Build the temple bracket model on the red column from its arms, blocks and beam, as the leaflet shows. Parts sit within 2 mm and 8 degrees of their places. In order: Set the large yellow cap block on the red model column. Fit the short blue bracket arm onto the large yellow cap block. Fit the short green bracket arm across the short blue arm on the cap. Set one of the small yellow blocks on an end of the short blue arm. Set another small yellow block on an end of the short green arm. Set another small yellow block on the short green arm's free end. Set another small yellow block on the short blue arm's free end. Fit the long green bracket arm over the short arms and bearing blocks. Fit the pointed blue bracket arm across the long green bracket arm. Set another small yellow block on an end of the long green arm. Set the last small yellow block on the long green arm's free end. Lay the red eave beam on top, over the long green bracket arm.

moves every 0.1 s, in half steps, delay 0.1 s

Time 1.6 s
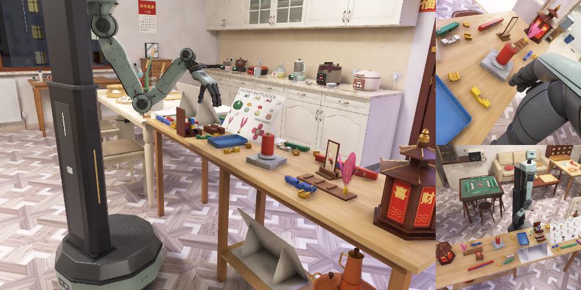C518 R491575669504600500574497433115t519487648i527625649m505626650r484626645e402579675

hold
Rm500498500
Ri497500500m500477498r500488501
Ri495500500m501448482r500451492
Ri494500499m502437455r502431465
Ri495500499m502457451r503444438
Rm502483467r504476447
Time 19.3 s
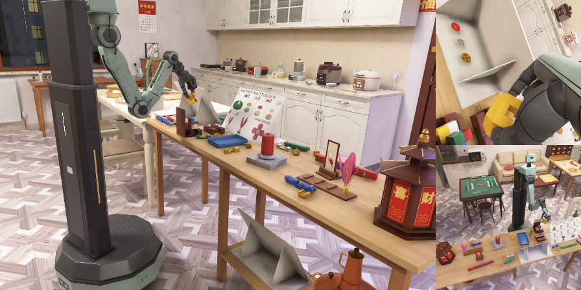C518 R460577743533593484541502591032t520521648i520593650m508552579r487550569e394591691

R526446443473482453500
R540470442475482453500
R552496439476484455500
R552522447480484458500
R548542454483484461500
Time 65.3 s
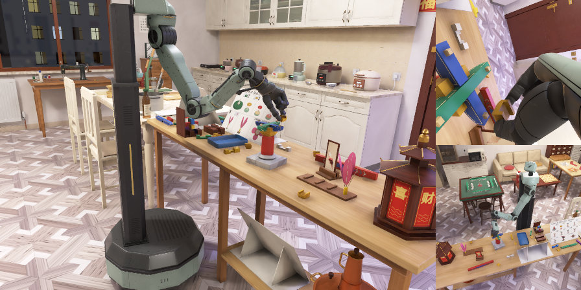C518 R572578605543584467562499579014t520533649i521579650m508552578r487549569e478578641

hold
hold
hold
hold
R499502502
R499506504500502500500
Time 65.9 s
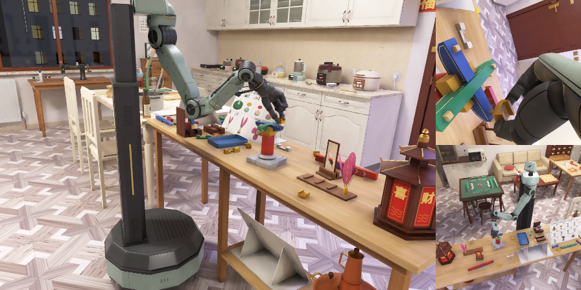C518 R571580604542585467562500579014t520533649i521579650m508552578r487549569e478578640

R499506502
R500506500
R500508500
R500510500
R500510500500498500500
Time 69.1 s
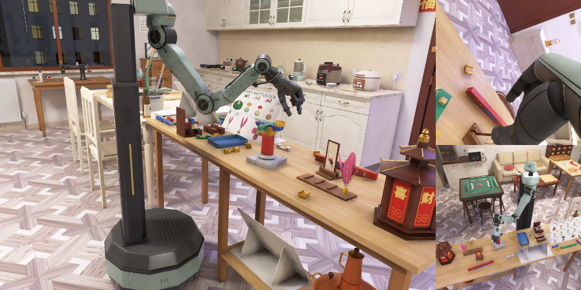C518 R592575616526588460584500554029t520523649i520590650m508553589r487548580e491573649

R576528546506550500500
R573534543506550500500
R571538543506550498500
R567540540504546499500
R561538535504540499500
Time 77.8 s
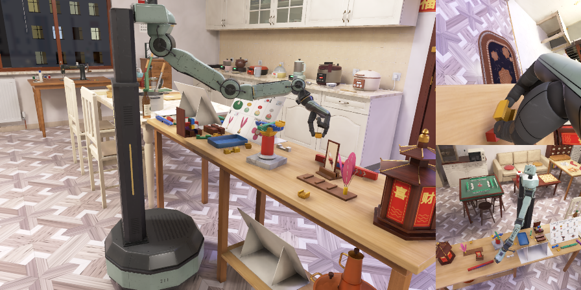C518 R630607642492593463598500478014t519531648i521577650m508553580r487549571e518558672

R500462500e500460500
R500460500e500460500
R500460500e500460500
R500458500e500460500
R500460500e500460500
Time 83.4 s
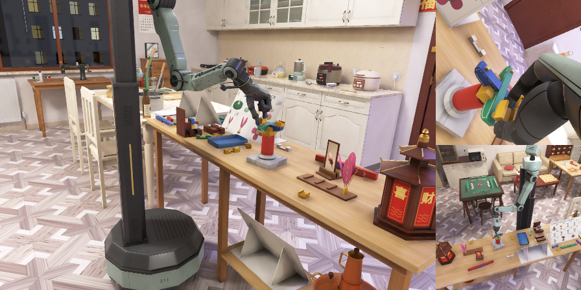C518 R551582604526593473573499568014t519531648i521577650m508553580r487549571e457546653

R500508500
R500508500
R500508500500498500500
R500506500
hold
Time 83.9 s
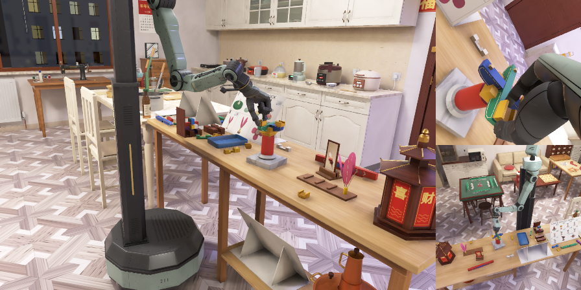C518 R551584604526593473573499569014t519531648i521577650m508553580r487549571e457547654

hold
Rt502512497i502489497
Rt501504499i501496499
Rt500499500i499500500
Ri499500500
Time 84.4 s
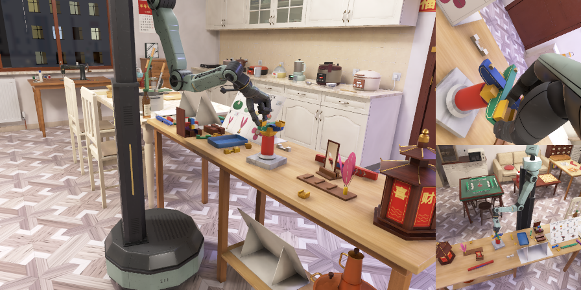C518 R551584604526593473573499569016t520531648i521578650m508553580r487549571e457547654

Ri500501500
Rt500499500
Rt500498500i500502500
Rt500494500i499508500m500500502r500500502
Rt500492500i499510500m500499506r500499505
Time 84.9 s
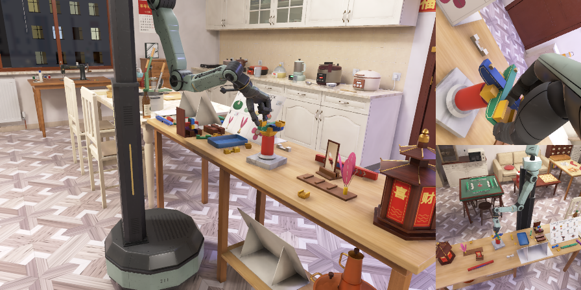C518 R551584604526593473573499569020t519528649i520580650m508553580r487549571e457547654

Rt500495500m500499506r500499507
Rt500499500m500500506r500500506
Rm500500503
R500498500m500500503r500500502
R498484501
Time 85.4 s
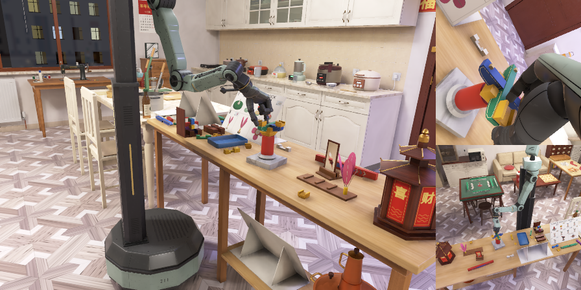C518 R551584604526593473573499569029t519523649i520590650m508552588r487549579e457547654

R497470505
R486468526503504503500
R471476553508510508500
R458488575518516514500
R451498590526522520500
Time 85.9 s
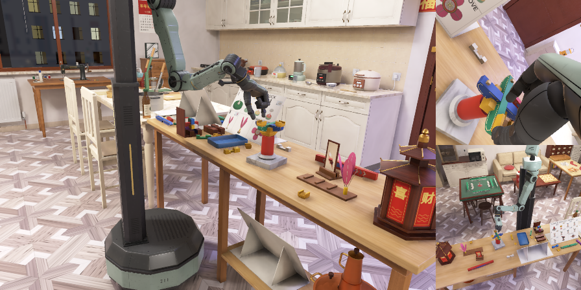C518 R546578613521595476576499565029t519523649i520590650m508552589r487548580e455548657

R451504590531528525500
R457508586535530524500
R463518580539530521500
R469530577539530521500
R481546569540528516500
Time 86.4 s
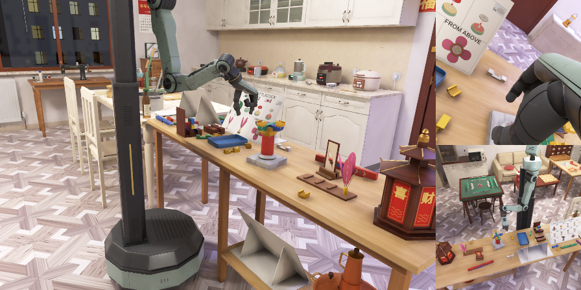C518 R534581637498600505591499542029t519523649i520590650m508552589r487548580e446551667

R495564559541528514500
R510578545540530512500
R523586531540530510500
R530590519539528506500
R534588512534526503500
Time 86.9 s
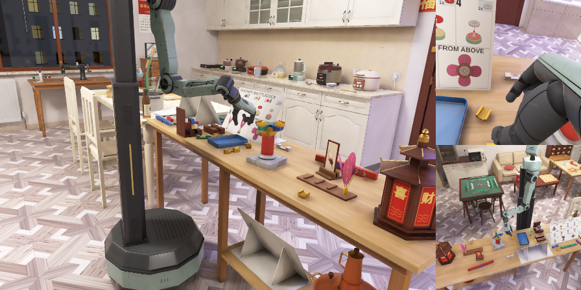C518 R535600652493590544599501515029t519523649i520590650m508552589r487548580e442553671

R533580508529524501500
R530570504522520498500
R525556502514514498500
R517538502508508498500
R511520501503506497500
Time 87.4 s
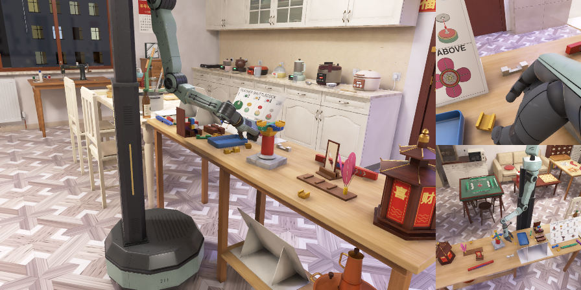C518 R544618655501577564600501498029t519523649i520590650m508552589r487548580e448551666

R502508501
hold
hold
R501502502
R500508516
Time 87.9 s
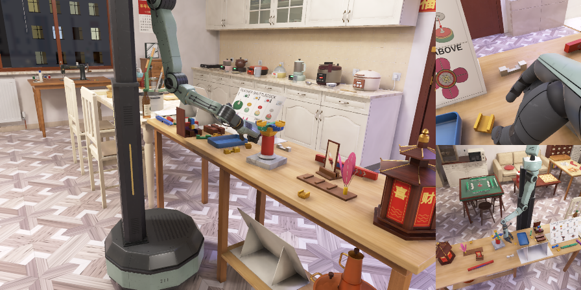C518 R544620656503576564600500496029t519523649i520590650m508552589r487548580e448551665

R499516535
R499528550
R498536556
R498542538
R500542515500500500500
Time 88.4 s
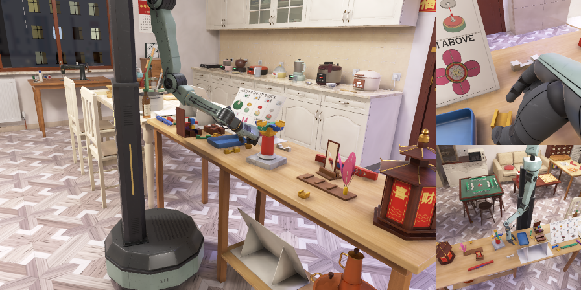C518 R544627667502577564600500497029t519523649i520590650m508552589r487548580e446552669

R501530502
R500518500
hold
R500500500
hold
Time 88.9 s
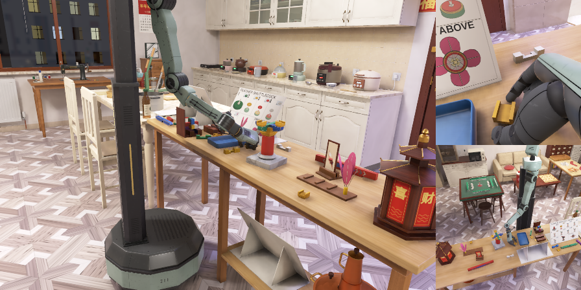C518 R544633668502576564600500497029t519523649i520590650m508552589r487548580e449551668

hold
Rt500502500i500497500
Rt500505500i500494500
Ri500494500
Rt500504500i500493500
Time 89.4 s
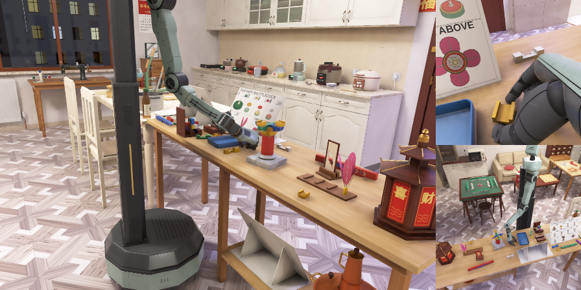C518 R544633667502577564600500497024t520526649i520586650m508552589r487548580e449551668

Rt500504500i501493500
Rt500504500i501493500
Rt500504500i501493500
Rt500501500i500496499
Rt500507498i501492497m500500498r500500498
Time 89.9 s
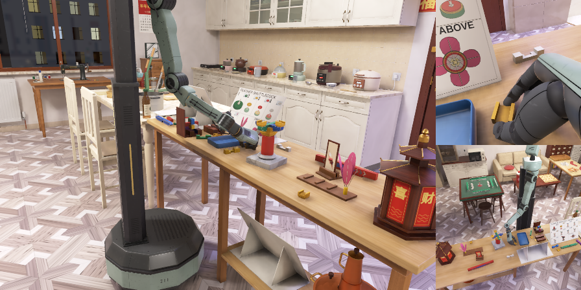C518 R544633667502577564600500497016t520530649i521578651m508552589r487548580e449551668

Rt501513497i502488496m500500496r500500496
Rt501515496i502487496
Rt501515497m500500496r500500496
Rm500500496r500500497
Rm500500496r500500497
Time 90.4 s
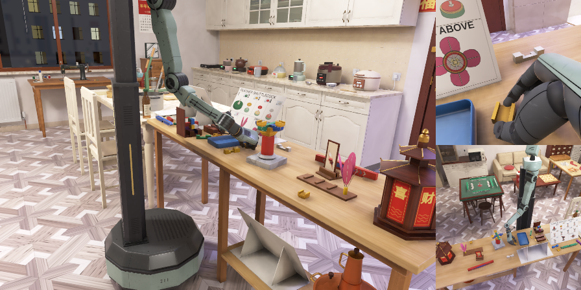C518 R544633668502577564600500497014t519531648i521576650m508552584r487548574e449551668

Rm500500496r500501497
Rt502514497r500501497
hold
hold
hold
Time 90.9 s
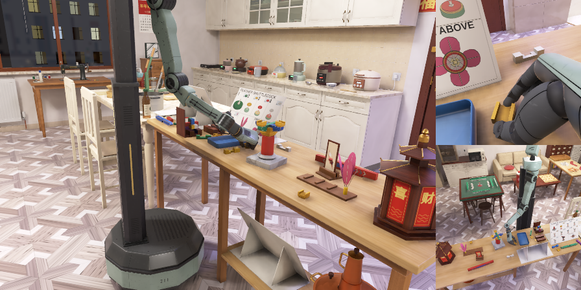C518 R544633668502577564600500497015t520531649i521576650m508552579r487549570e449551668

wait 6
R500482500
R502464499500502500500
R507446496500510500500
R511438493501522502500
R516438490501536502500
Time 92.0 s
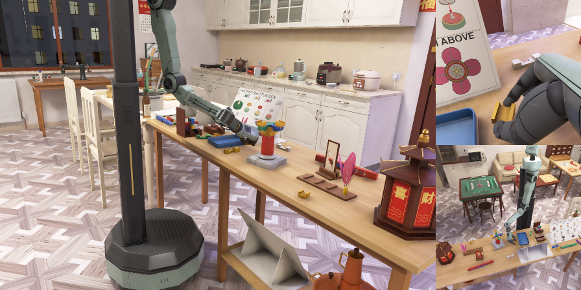C518 R545626667504577564600500493015t520531649i521576650m508552579r487549570e445552671

R518444489500548500500
R516450490500550500500
R514454492500548500500
R514460492499544498500
R511468495499538498500
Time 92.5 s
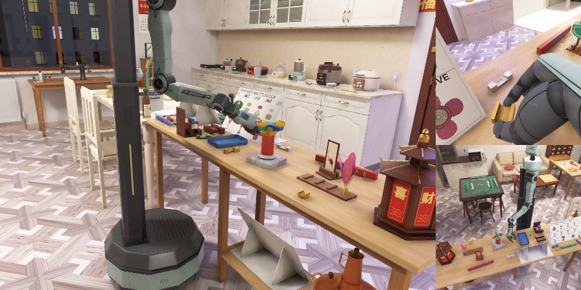C518 R550611664529577557589501454015t520531649i521576650m508552579r487549570e430553680

R511472495500536500500
R511472495500534500500
R509474495499532498500
R509476495499532498500
R509476494502532499500
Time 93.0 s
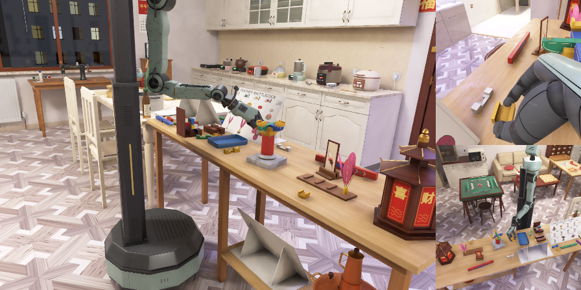C518 R554603661546577543568500427014t520531649i521576650m508552579r487549570e423553682

R511476493502534499500
R511476493500534500500
R512476491500536500500
R513474486500542500500
R514472484501546502500
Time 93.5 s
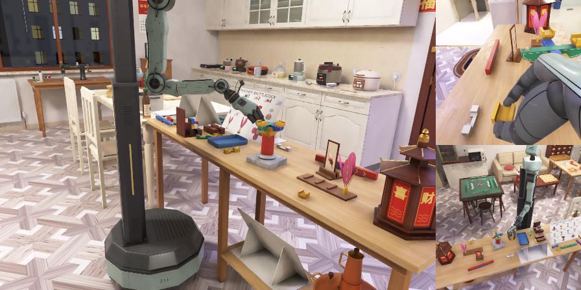C518 R557596658558577527541501409015t520531649i521576650m508552579r487549570e423553680

R516470481501548502500
R519470478500552500500
R520474474501554502500
R519474472501554502500
R519476470501554502500
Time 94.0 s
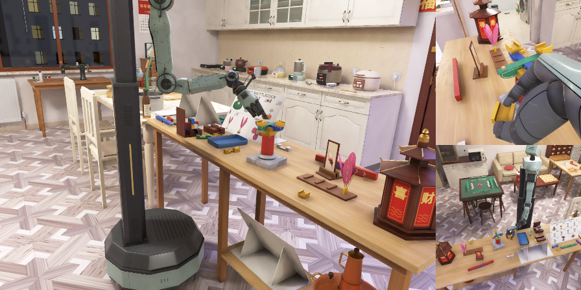C518 R562588651564577498495501400015t520531649i521576650m508552579r487549570e437553680

R520480466501554502500
R520482459501554502500
R521484455501554502500
R522484451501552504500
R522482449501550504500
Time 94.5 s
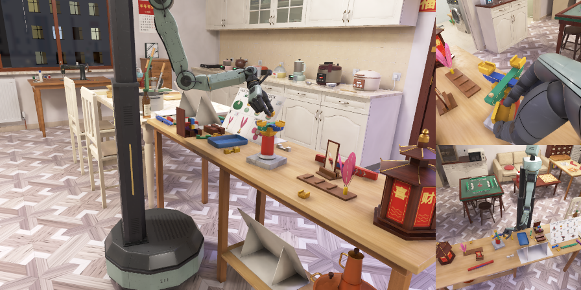C518 R566582640556576467447501415014t520531649i521576650m508552579r487549570e463548682

R522484449502538501500
R518492450502526501500
R511506464
R507514480500504500500
R502512491
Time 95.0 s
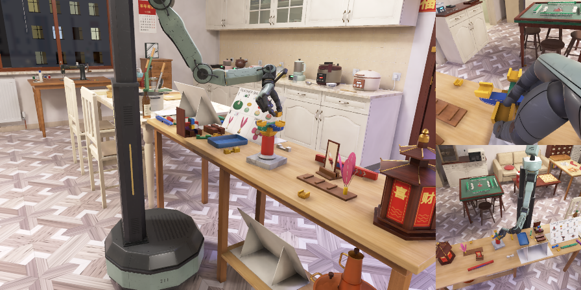C518 R571579626542577452424501435015t520531649i521576650m508552579r487549570e482539678

hold
hold
hold
hold
R498502501500498500500
R496506501
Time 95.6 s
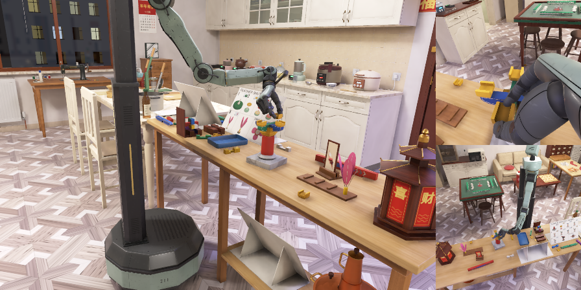C518 R571581625542577452424502436015t520531649i521576650m508552579r487549570e483539678

R498508501500498500500
R500508500
R500510500
R500510500
R500508500
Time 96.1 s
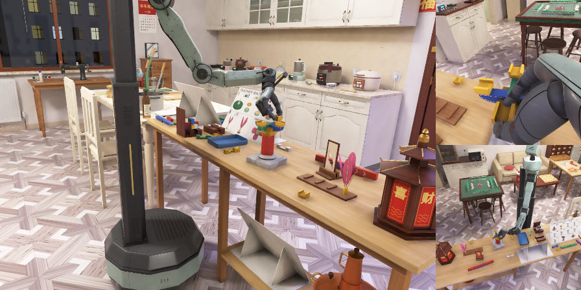C518 R571583625543577452424501435014t520531649i521576650m508552579r487549570e482540678

R500508500
hold
hold
hold
Rt501507499i501494499
Rt501500500i500499500
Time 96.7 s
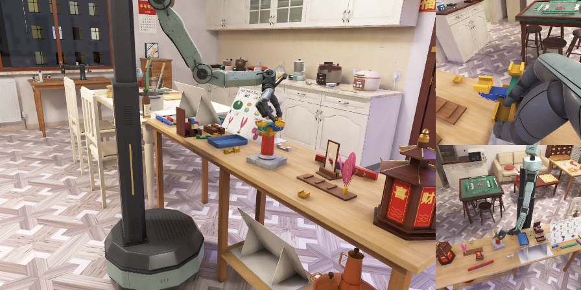C518 R571585625543577452424502435014t520531649i521576650m508552579r487549570e482540678

Rt500499500i500501500
hold
Rt500499500i500501500
hold
Rt500495500i499505500m500500501r500500501
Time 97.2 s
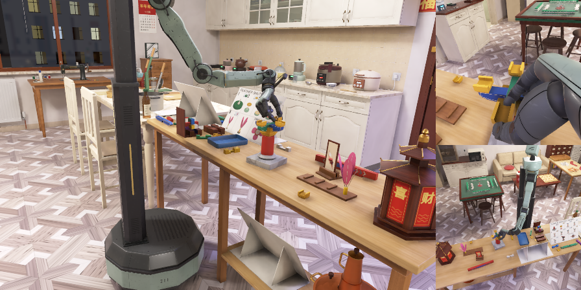C518 R571585625543577452424502435018t520529649i521579650m508552579r487549570e482540678

Rt500494500i499509500m500501504r500499505
Rt499496500m500501505r500499507
Rt499500500m500501505r500499506
Rm500499506r500500504
Rm500500503
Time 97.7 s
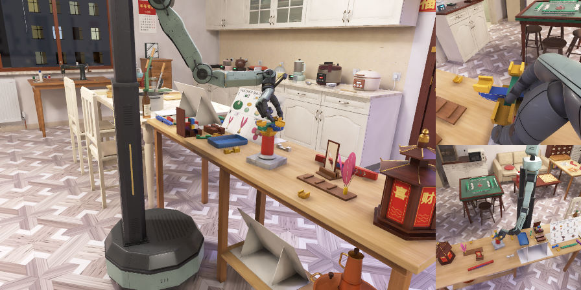C518 R571585625543577452424502435028t520523649i520588650m508553584r487548577e482540678

R499492502m500500503r500500502
R499474502
R490470517501496502500
R477482545503490505500
R461502572508478508500
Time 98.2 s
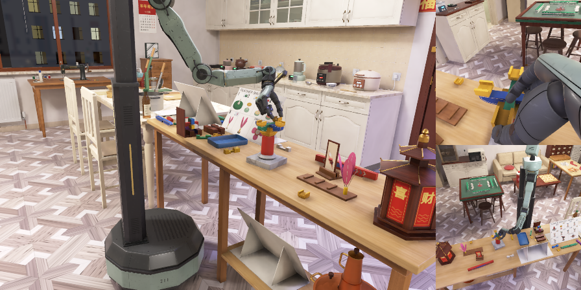C518 R570580627543577453425501434027t519525649i520588650m508553589r487548580e481540678

R453518589511466511500
R448526592510458516500
R446528587511454518500
R444530579511452520500
R445532573510452522500
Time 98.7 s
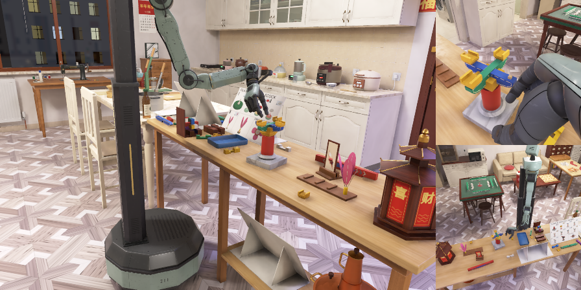C518 R558585651544586475450501413027t519525649i520588650m508553589r487548580e460549683

R445534566508450523500
R444534562506450523500
R444534561504452524500
R443532559502452522500
R442534555500452523500
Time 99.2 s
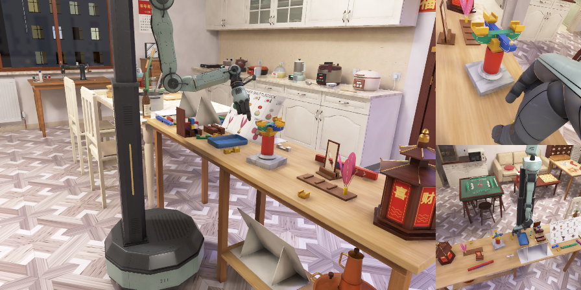C518 R542594670530595499494500400027t519525649i520588650m508553589r487548580e440553682

R442534555498452523500
R440536555495452522500
R439536558494452522500
R435538561491452521500
R432540564489452522500
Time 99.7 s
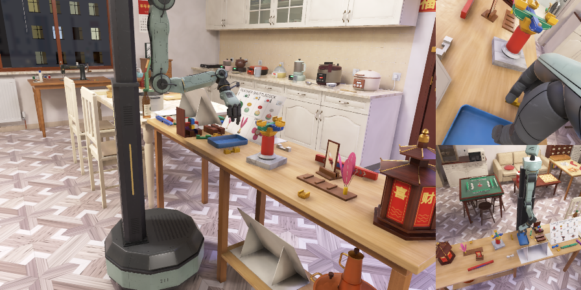C518 R524604686508600503539500408027t519525649i520588650m508553589r487548580e425553677

R431542566489452520500
R427544569488456518500
R433540566490462515500
R442534555492470510500
R455526541496478507500
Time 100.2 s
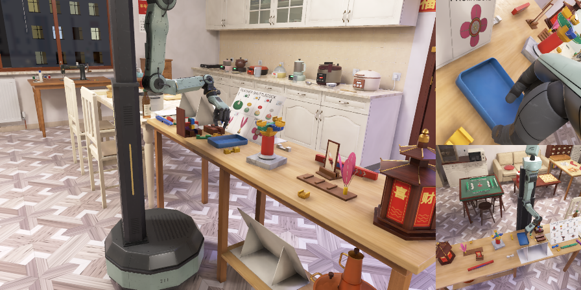C518 R505615704492599490573499432027t519525649i520588650m508553589r487548580e420552670

R470518529498486507500
R484512517499494504500
hold
hold
R500500500
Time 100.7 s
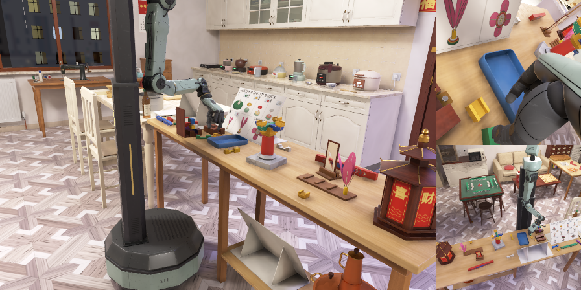C518 R497619710490598486581500441027t519525649i520588650m508553589r487548580e421552668

hold
R503504505
R511514511500502500500
R517528518
R521538523500504500500
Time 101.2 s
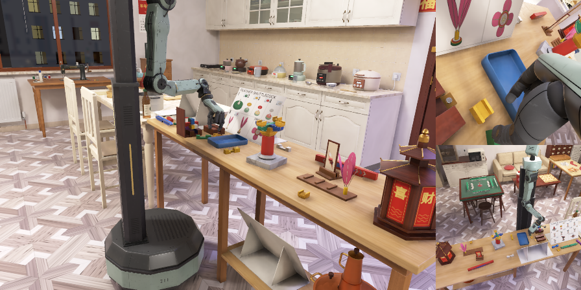C518 R499621712490598486580500441027t519525649i520588650m508553589r487548580e422553669

R515542519
R506538509
R502528501
R500518500
R500510500
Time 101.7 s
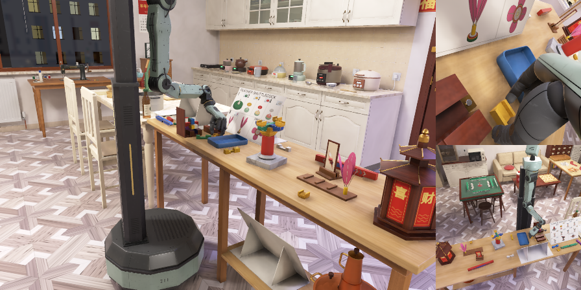C518 R502631715489598486580500439027t519525649i520588650m508553589r487548580e427553675

hold
hold
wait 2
Rt500504500i500496500
Rt500506500i500494500
Ri500494500
